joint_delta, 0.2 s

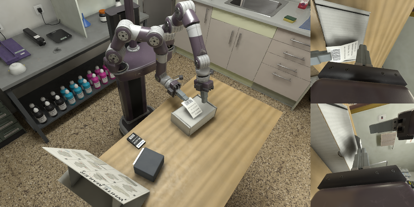R joints -46 27 59 94 44 -83 91, 468 13 132, 99 4 -13, 13 0 99, 0. L joints -15 46 -15 104 -4 25 -69, 563 60 170, 34 -6 -94, 94 5 34, 0. Torso joints 743. Base. Camera 1009 -612 993, -54 40 -74, 61 79 -1

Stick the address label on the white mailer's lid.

R502499500501498500499499 L500500500501501499499500 B500500500
